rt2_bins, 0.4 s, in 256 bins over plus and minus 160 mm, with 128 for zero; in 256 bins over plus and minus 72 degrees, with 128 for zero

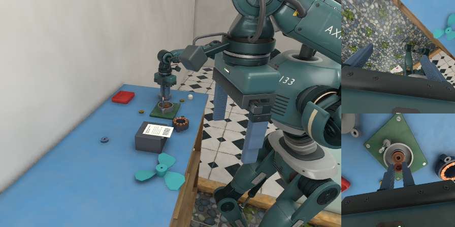R 410 -457 90, 0 0 -100, -67 74 0, 18. L 441 370 415, 0 0 -100, 0 -100 0, 110. Base. Camera 605 673 635, -17 -85 -49, -98 19 1

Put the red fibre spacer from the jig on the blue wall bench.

0 179 157 179 128 128 128 219 128 128 128 128 128 128 0 128 128 128
